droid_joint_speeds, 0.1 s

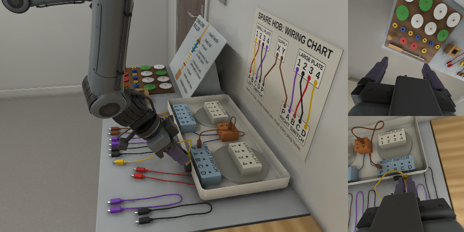R joints 20 82 -117 105 49 -25 86, 190 -509 104, 60 -13 -79, -21 -98 0, 11. L joints -38 7 -6 140 9 -101 0, 214 239 215, 0 0 -100, 0 -100 0, 94. Torso joints 786. Base. Camera -61 -1012 589, 35 77 -54, 91 -40 1

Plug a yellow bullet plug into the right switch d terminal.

[0.33, -0.12, -0.15, -0.34, -0.09, 0.02, 0.30, 1.00, 0.00, 0.00, 0.00, 0.01, 0.00, -0.01, 0.00, 0.00, -0.004, 0.000, 0.000, 0.00]
